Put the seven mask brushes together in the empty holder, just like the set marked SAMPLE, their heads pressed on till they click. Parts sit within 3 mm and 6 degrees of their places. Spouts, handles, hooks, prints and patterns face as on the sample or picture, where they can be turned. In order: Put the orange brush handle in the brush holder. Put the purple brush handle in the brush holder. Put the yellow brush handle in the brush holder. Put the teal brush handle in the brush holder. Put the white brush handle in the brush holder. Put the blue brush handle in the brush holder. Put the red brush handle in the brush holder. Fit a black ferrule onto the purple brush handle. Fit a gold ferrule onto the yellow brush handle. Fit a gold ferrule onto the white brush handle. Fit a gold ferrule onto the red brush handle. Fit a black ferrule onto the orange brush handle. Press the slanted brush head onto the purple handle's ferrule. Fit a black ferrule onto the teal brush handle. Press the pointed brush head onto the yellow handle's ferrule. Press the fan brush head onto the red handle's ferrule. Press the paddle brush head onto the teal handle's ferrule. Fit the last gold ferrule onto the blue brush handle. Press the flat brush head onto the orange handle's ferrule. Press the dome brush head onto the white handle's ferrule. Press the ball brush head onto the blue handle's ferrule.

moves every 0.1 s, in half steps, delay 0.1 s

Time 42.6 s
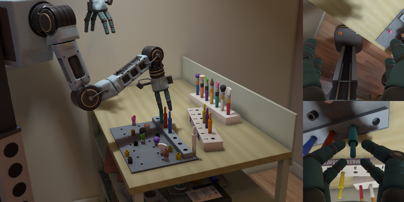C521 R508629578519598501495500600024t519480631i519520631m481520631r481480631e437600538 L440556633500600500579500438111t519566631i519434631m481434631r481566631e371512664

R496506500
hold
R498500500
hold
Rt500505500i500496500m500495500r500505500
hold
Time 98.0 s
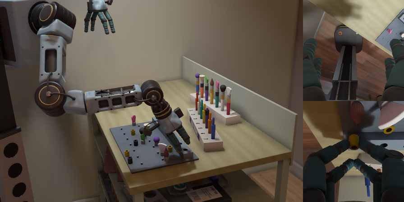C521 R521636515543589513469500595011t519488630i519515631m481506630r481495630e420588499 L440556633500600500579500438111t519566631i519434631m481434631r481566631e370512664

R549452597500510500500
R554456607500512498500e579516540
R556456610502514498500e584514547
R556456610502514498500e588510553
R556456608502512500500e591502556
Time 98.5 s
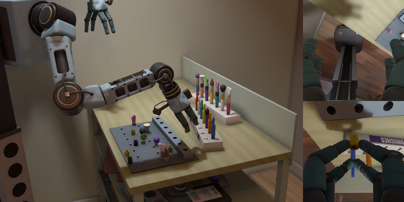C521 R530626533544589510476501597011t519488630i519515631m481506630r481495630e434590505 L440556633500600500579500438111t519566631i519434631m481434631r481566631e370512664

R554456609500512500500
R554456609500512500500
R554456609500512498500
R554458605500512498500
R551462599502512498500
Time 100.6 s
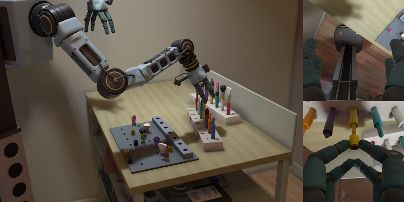C521 R550616570545589504492500600011t519488630i519515631m481506630r481495630e462586528 L440556633500600500579500438111t519566631i519434631m481434631r481566631e370512664

R496508500
R496506500
hold
hold
hold
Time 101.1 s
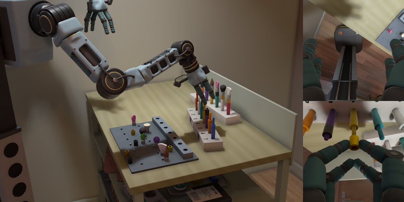C521 R550618570545589504492500600011t519488630i519515630m481506630r481495630e462586528 L440556633500600500579500438111t519566631i519434631m481434631r481566631e370512664

Rt500510496i500485494m500486493r500514493
Rt500520490i500470484m500472482r500528482
R498504498t500530481i500457468m500460466r500539465
R498506498t500531479i500455464m500459462r500541461
R498508498i500455463
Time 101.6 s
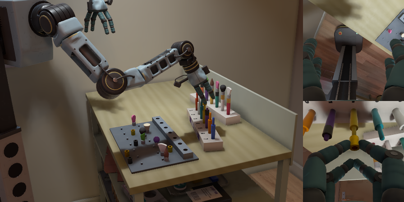C521 R550618570545589504492500600008t519490629i519514630m481505630r481496630e462586528 L440556633500600500579500438111t519566631i519434631m481434631r481566631e370512664

R498508500t500529480m500460462
R498510500
R500510500t500529481
R500512500
R500514500
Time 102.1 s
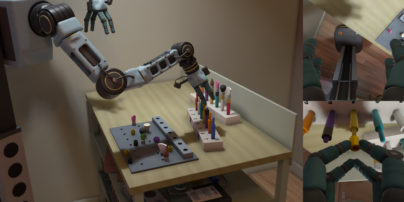C521 R550619570545589504492500600008t519491629i519514630m481505629r481496630e462586528 L440556633500600500579500438111t519566631i519434631m481434631r481566631e371512664

R500520500
R498524498
R498528498
R498530500
R498530500
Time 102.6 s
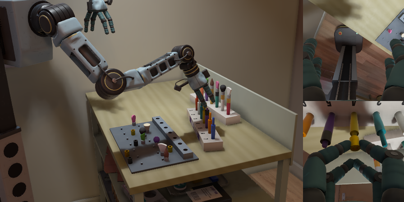C521 R551622570545589504492500600008t518491629i519514630m481505629r481496630e461587529 L440556633500600500579500438111t519566631i519434631m481434631r481566631e371512664

R500530500
hold
hold
R498510500
R498506500
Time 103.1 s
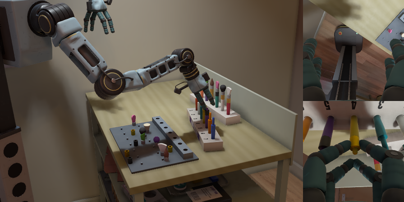C521 R550624570545589504492499600008t518491629i519514630m481505629r481496630e461587529 L439556633500600500579500438111t519566631i519434631m481434631r481566631e371512664

R498504500
hold
hold
hold
R498498500500500500500
hold
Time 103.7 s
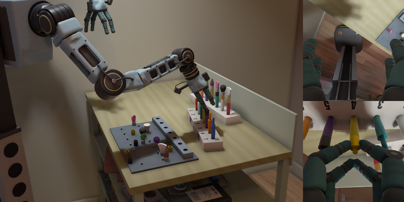C521 R550624570545589504492499600008t518491629i519514630m481505629r481496630e461587529 L440556633500600500579500438111t519566631i519434631m481434631r481566631e371512664

hold
Rt500528482i500455462
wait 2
R498498500m500461462r500540461
Rm500462462r500539461
Rr500538461
Ri500454461m500463462
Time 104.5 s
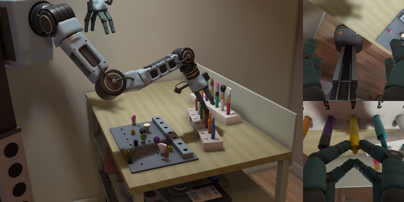C521 R551624570545589504492499600008t519490629i519514630m481505629r481496630e461587529 L440556633500600500579500438111t519566631i519434631m481434631r481566631e370512664

Rt500518491i500468481m500476481r500525480
Rt500503499i500494498m500499498r500501498
Rt500498500i500502500m500506501r500493501
Rt500497500i500504500m500509501r500491501
Rt500493500i500507500m500515501r500485501
Rt500491501i500507500m500513501r500486501
Ri500504500r500490501
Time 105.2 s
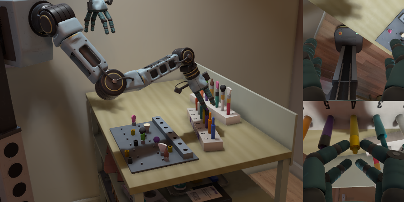C521 R551624570545589504492499600016t519486629i519519631m481513629r481487630e461587529 L440556633500600500579500438111t519566631i519434631m481434631r481566631e370512664

Rt500497501i500499500m500504501
R496490498
R496474498500500498500r500500501
R485462492
R461458476500496500500m500499500
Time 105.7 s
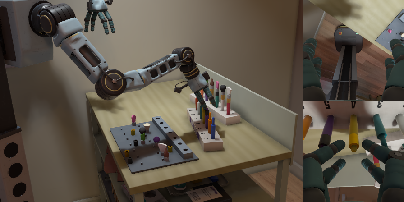C521 R551623570545589504492500600025t519480631i519521631m481522631r481478631e461587528 L440556633500600500579500438111t519566631i519434631m481434631r481566631e370512664

R433470459500494502500r500501500
R407490442500492504500
R392506431498490504500
R383518426499490506500m500499500r500502500e397520427
R381522425498490504500e388514430
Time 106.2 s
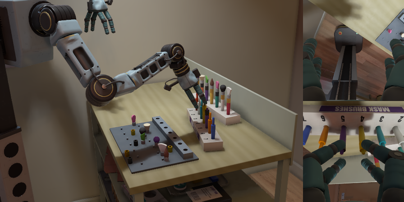C521 R538619563544590506488499599024t519480631i519520631m481521631r481478631e452590518 L440556633500600500579500438111t519566631i519434631m481434631r481566631e370512664

R379524423499490506500r500501500e380508435
R379526421499490506500
R377526421499490506500
R377526421496490504500
R377524423496490504500
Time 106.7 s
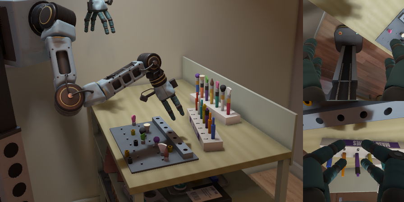C521 R515624548541591509481499598024t519480631i519520631m481521631r481480631e428591505 L440556633500600500579500438111t519566631i519434631m481434631r481566631e370512664

R379524423498490504500
R379524423499490506500e360444471
R381524423499490506500e355450502
R383524424498490504500e355460536
R392522431498492504500e368460547
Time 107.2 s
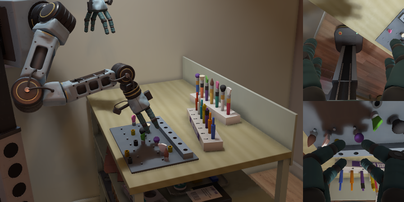C521 R491629533537592511474499596024t519480631i519520631m481521631r481480631e400582498 L440556633500600500579500438111t519566631i519434631m481434631r481566631e371512664

R409518444498492504500e397456535
R433512459e432460520
R459508474
hold
hold
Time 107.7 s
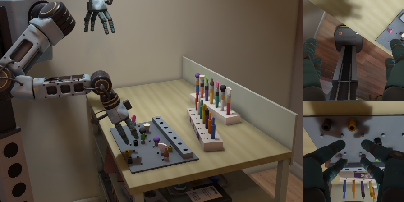C521 R475633523535593512469499595024t519480631i519520631m481521631r481480631e380574504 L440556633500600500579500438111t519566631i519434631m481434631r481566631e371512664

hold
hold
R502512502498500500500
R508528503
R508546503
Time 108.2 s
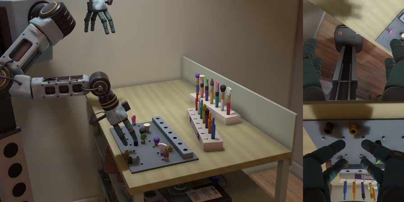C521 R474634522534593512469500595024t519480631i519520631m481521631r481480631e380574504 L440556633500600500579500438111t519566631i519434631m481434631r481566631e371512664

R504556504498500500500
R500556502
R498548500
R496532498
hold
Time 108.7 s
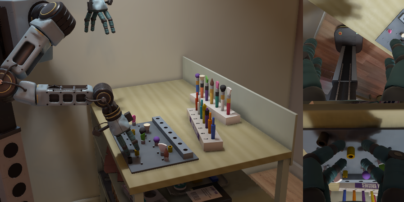C521 R475644522534593511469501595024t519480631i519520631m481521631r481480631e382577505 L440556633500600500579500438111t519566631i519434631m481434631r481566631e371512664

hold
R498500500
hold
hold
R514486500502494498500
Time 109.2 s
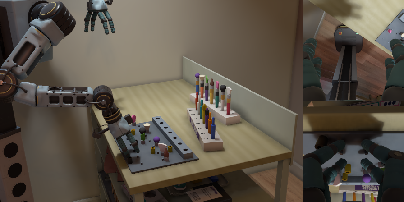C521 R475645522534593511469501595024t519480631i519520631m481521631r481480631e382578505 L440556633500600500579500438111t519566631i519434631m481434631r481566631e371512664

R530474503503488494500
R559458506505480489500e545508467
R579448505507472487500e562510459
R595442508508468485500
R604440509510464483500
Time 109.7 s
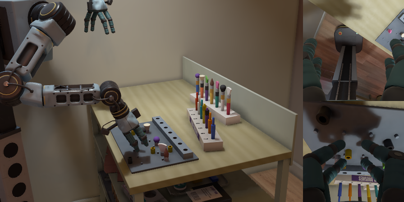C521 R485639523537591517458500591024t519480631i519520631m481521631r481480631e388579501 L440556633500600500579500438111t519566631i519434631m481434631r481566631e371512664

R608450508510464481500
R606464508510464483500
R589482508510470485500
R569494504509478487500
R543500503505486491500
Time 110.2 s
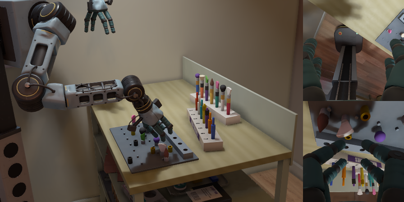C521 R505632525540586533438499578024t519480631i519520631m481521631r481480631e407580493 L440556633500600500579500438111t519566631i519434631m481434631r481566631e371512664

hold
hold
hold
hold
hold
R507508509
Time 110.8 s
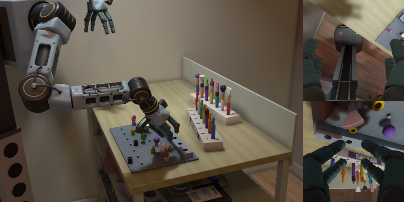C521 R510632526541584536435500576024t519480631i519520631m481521631r481480631e412580492 L440556633500600500579500438111t519566631i519434631m481434631r481566631e370512664

R516518518
R518538518
R511554511
R503560506
R498554500e504518520
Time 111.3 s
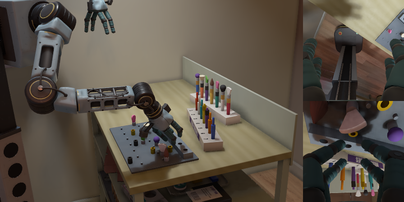C521 R512639528541584536435500576024t519480631i519520631m481521631r481480631e415582494 L440556633500600500579500438111t519566631i519434631m481434631r481566631e371512664

R496536500
hold
hold
R498502498
R498500498
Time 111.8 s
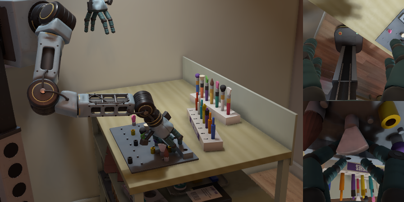C521 R512645528541584536435500576024t519480631i519520631m481521631r481480631e415585496 L440556633500600500579500438111t519566631i519434631m481434631r481566631e370512664

hold
Rt500504500i500496500m500496500r500505500
hold
Rt500504500i500496500r500505500
Rt500504500i500496500m500496500r500505500
Rt500504500i500496500m500496500r500505500
Rt500504500i500496500r500505500
